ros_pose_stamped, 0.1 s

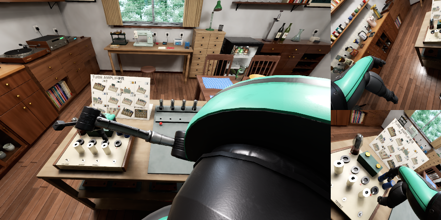R 506 -179 190, 0 -2 -100, 80 -60 1, 54, tips 15 12 124, 24 81 125, 5 81 125, -10 40 63, -22 40 56. L 311 414 494, 0 0 -100, -100 0 0, 96, tips 15 12 123, 21 -106 124, 4 -106 125, -13 -107 122, -28 -104 102. Base. Head -50 40. Camera 64 -64 660, 47 -58 -66, -77 -64 2
right_pose: {position: {x: 0.5056, y: -0.1792, z: 0.1902}, orientation: {x: 0.895, y: 0.446, z: -0.006, w: 0.011}}
right_gripper: {position: 0.0544}
right_thumb: {thumb_x: 0.0152, thumb_y: 0.0118, thumb_z: 0.1243}
right_index: {index_x: 0.0236, index_y: 0.0812, index_z: 0.1255}
right_middle: {middle_x: 0.0053, middle_y: 0.0813, middle_z: 0.1253}
right_ring: {ring_x: -0.0096, ring_y: 0.0404, ring_z: 0.0628}
right_little: {little_x: -0.0215, little_y: 0.0399, little_z: 0.0560}
left_pose: {position: {x: 0.3111, y: 0.4142, z: 0.4937}, orientation: {x: 0.707, y: -0.708, z: 0.001, w: 0.000}}
left_gripper: {position: 0.0960}
left_thumb: {thumb_x: 0.0151, thumb_y: 0.0120, thumb_z: 0.1231}
left_index: {index_x: 0.0211, index_y: -0.1057, index_z: 0.1242}
left_middle: {middle_x: 0.0040, middle_y: -0.1062, middle_z: 0.1253}
left_ring: {ring_x: -0.0125, ring_y: -0.1069, ring_z: 0.1215}
left_little: {little_x: -0.0281, little_y: -0.1044, little_z: 0.1022}
base: {forward: 0.0000, left: 0.0000, turn_left: 0.000}
head: {pan: -0.876, tilt: 0.706}

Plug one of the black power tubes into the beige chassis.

right_pose: {position: {x: 0.5026, y: -0.2291, z: 0.2122}, orientation: {x: 0.895, y: 0.446, z: -0.007, w: 0.010}}
right_gripper: {position: 0.0559}
right_thumb: {thumb_x: 0.0151, thumb_y: 0.0108, thumb_z: 0.1242}
right_index: {index_x: 0.0236, index_y: 0.0819, index_z: 0.1254}
right_middle: {middle_x: 0.0055, middle_y: 0.0822, middle_z: 0.1253}
right_ring: {ring_x: -0.0096, ring_y: 0.0405, ring_z: 0.0648}
right_little: {little_x: -0.0213, little_y: 0.0399, little_z: 0.0580}
left_pose: {position: {x: 0.3109, y: 0.4137, z: 0.4938}, orientation: {x: 0.707, y: -0.708, z: 0.000, w: 0.000}}
base: {forward: -0.0001, left: -0.0001, turn_left: 0.000}
